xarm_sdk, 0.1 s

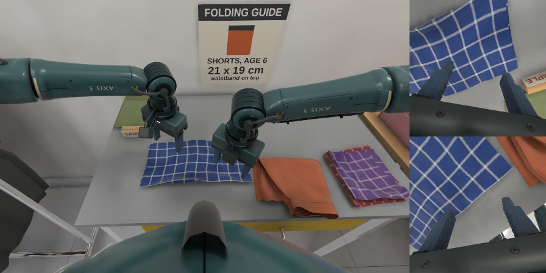R 405 -70 869, 6 5 -100, -52 -85 -8, 70. L 483 108 878, 5 6 -100, 52 85 8, 70. Base. Head 0 48. Camera 108 0 1316, 67 0 -74, 0 -100 0
right.set_servo_cartesian([404.5, -69.8, 869.0, -175.5, -1.5, -31.4])
right.set_gripper_position(538)
left.set_servo_cartesian([483.0, 107.7, 877.7, 175.7, 0.8, 148.8])
left.set_gripper_position(537)
base.move(0.0, 0.0, 0.0)
head.move(-0.1, 48.0)

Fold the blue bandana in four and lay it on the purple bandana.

right.set_servo_cartesian([408.2, -50.4, 866.5, -178.0, -0.9, -23.2])
left.set_servo_cartesian([500.0, 89.7, 874.6, 178.0, 0.6, 157.3])
